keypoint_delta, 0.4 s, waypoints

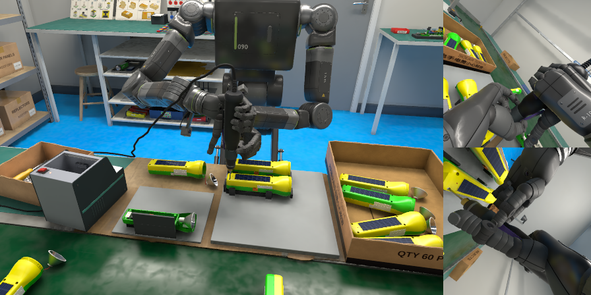R 59 343 670, 38 8 -92, 92 11 39, 12, tips 123 6 27, 20 36 83, 5 31 82, -14 36 82, -27 34 82. L 30 422 731, -61 5 -79, -79 -2 61, 18, tips 17 -24 124, 19 -70 125, 7 -44 71, -10 -40 62, -21 -39 56. Camera 1322, 0 50 87, 100 -1 0

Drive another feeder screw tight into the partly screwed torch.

R501518502505497502496497499t500500501i500498493m500499495r499501495l500498495 L501502500512501491488500509t501471491i502532488m500500496r500500496l500500497
